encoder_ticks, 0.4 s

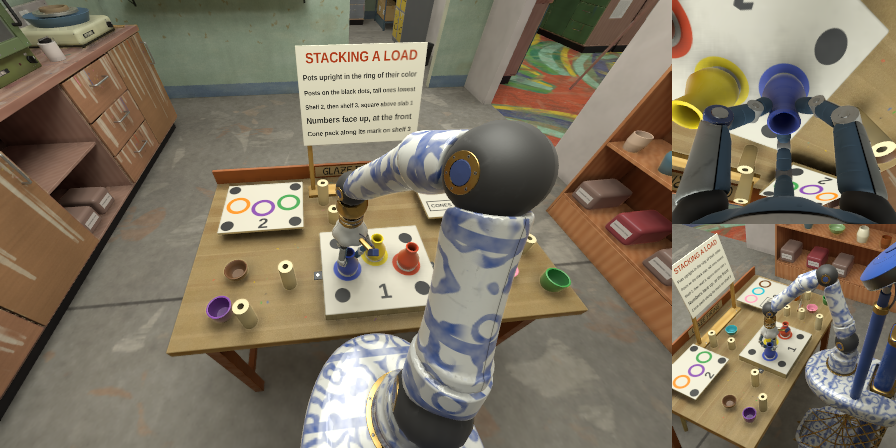R joints 20 22 35 119 -18 43 -64, 442 65 117, 1 0 -100, 0 100 0, 31, tips 0 -24 146, 20 12 146, -20 12 146. Torso joints 591. Base. Head -6 49. Camera 18 143 738, 66 -7 -75, -10 -99 0
2281,2297,2447,3407,1841,2541,1319,31,0,-24,146,20,12,146,-20,12,146,591,0,0,2048,1983,2602

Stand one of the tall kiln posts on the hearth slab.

2300,2271,2462,3390,1875,2577,1298,55,0,-39,146,33,19,146,-33,19,146,591,0,0,2048,1983,2602
